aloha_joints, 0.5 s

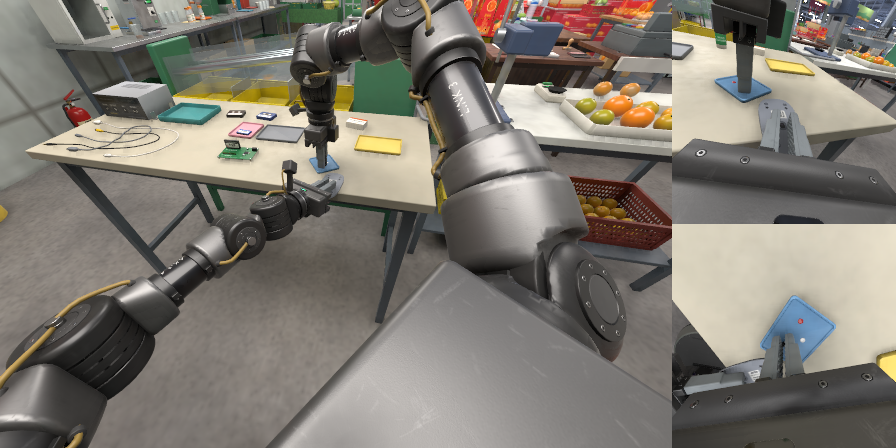R joints -55 146 30 73 -61 38 97, 599 -460 18, 0 0 -100, 45 -89 0, 6. L joints 70 -21 -87 61 -8 -9 -110, 511 -406 16, 24 -95 -19, -97 -24 0, 12. Torso joints 506. Camera 109 -56 404, 51 -48 -71, -68 -73 0
[1.228, -0.371, -1.516, 1.060, -0.146, -0.155, -1.919, 0.11, -0.958, 2.556, 0.528, 1.271, -1.059, 0.668, 1.702, 0.05, 0.506]

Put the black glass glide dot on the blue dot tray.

[1.228, -0.373, -1.517, 1.055, -0.154, -0.155, -1.917, 0.11, -0.960, 2.554, 0.529, 1.272, -1.056, 0.664, 1.703, 0.08, 0.506]
